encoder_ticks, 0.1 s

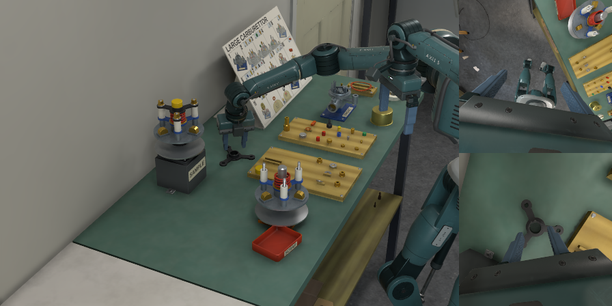R joints 77 44 -89 51 -106 82 -75, 571 -462 53, -2 -25 -97, -100 9 0, 47. L joints 133 32 -95 107 130 -97 76, 340 93 393, 0 0 -100, 0 -100 0, 110. Torso joints 432. Base. Camera 1136 1393 1198, -24 -82 -52, -96 29 -2
2929,2545,1034,2629,837,2979,1193,47,3559,2413,971,3263,3527,946,2909,110,432,0,0,2048

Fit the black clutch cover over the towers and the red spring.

2926,2541,1033,2610,834,2972,1186,47,3559,2413,971,3263,3527,946,2909,110,432,0,0,2048
